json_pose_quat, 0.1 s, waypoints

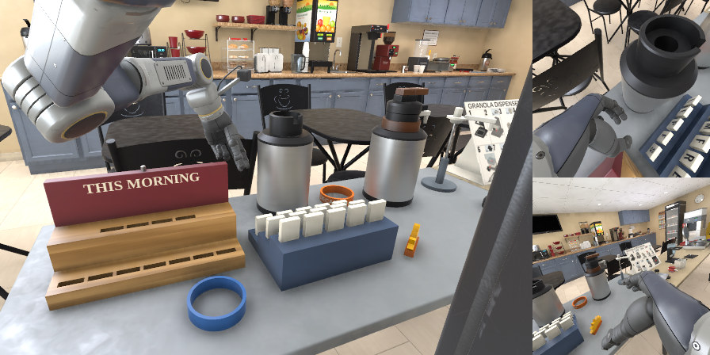R 298 -304 1049, 52 62 -58, 85 -45 28, 96, tips 15 -12 123, 21 106 124, 4 106 125, -13 107 122, -28 104 102. L 549 270 912, -31 -47 -83, -90 -13 41, 29, tips 15 -25 124, 24 -69 125, 6 -69 125, -10 -40 66, -22 -39 60. Base. Camera -141 107 1173, 91 14 -39, 16 -99 2
{"right": {"position": [0.298, -0.304, 1.049], "rotation": [0.117, -0.728, -0.510, -0.443], "gripper": 0.096, "thumb": [0.015, -0.012, 0.123], "index": [0.021, 0.106, 0.124], "middle": [0.004, 0.106, 0.125], "ring": [-0.013, 0.107, 0.122], "little": [-0.028, 0.104, 0.102]}, "left": {"position": [0.549, 0.270, 0.912], "rotation": [0.292, 0.752, -0.591, 0.025], "gripper": 0.029, "thumb": [0.015, -0.025, 0.124], "index": [0.024, -0.069, 0.125], "middle": [0.006, -0.069, 0.125], "ring": [-0.010, -0.040, 0.066], "little": [-0.022, -0.039, 0.060]}, "base": [0.000, 0.000, 0.000]}

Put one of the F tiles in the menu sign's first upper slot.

{"left": {"position": [0.534, 0.232, 0.899], "rotation": [0.250, 0.792, -0.556, 0.014], "gripper": 0.030, "thumb": [0.015, -0.024, 0.124], "index": [0.023, -0.069, 0.125], "ring": [-0.010, -0.040, 0.065], "little": [-0.022, -0.039, 0.059]}}
